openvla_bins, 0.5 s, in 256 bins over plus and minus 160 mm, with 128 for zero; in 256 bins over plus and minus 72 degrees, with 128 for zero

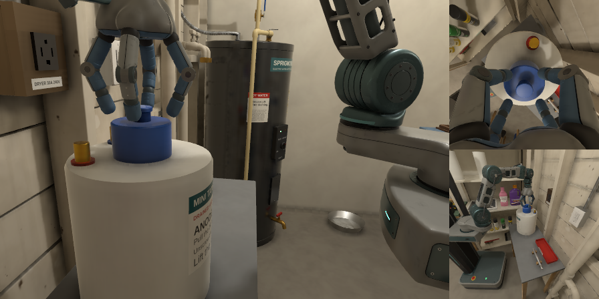R -127 -69 449, -5 96 28, -3 -29 96, 71, tips 0 -43 158, 47 0 158, 0 47 158, -47 0 158. Camera 399, 4 -96 -29

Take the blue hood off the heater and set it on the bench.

128 131 129 128 128 127 60 128 135 126 117 128 125 128 117 125 138 128 125
